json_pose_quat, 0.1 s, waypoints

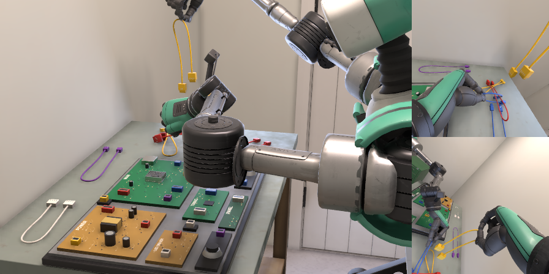R 614 -377 311, 24 42 -88, 18 87 46, 0, tips 18 41 107, 20 54 108, 6 45 63, -10 43 56, -22 42 50. L 583 -302 84, 7 -78 -62, -99 -12 5, 0, tips 14 -40 126, 17 -49 125, 6 -45 63, -10 -43 56, -22 -41 51. Base. Camera 177 1005 514, 25 -91 -32, -97 -26 0
{"right": {"position": [0.614, -0.377, 0.311], "rotation": [0.098, 0.117, 0.961, 0.230], "gripper": 0.000, "thumb": [0.018, 0.041, 0.107], "index": [0.020, 0.054, 0.108], "middle": [0.006, 0.045, 0.063], "ring": [-0.010, 0.043, 0.056], "little": [-0.022, 0.042, 0.050]}, "left": {"position": [0.583, -0.302, 0.084], "rotation": [0.305, 0.681, -0.588, 0.311], "gripper": 0.000, "thumb": [0.014, -0.040, 0.126], "index": [0.017, -0.049, 0.125], "middle": [0.006, -0.045, 0.063], "ring": [-0.010, -0.043, 0.056], "little": [-0.022, -0.041, 0.051]}, "base": [0.000, 0.000, 0.000]}

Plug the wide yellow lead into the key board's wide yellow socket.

{"right": {"position": [0.614, -0.377, 0.310], "thumb": [0.019, 0.050, 0.102], "index": [0.021, 0.047, 0.104], "ring": [-0.010, 0.044, 0.056], "little": [-0.021, 0.041, 0.051]}, "left": {"position": [0.578, -0.297, 0.066], "rotation": [0.284, 0.686, -0.606, 0.286], "gripper": 0.001, "thumb": [0.016, -0.061, 0.119], "index": [0.020, -0.035, 0.118], "middle": [0.006, -0.044, 0.064], "little": [-0.021, -0.040, 0.052]}}
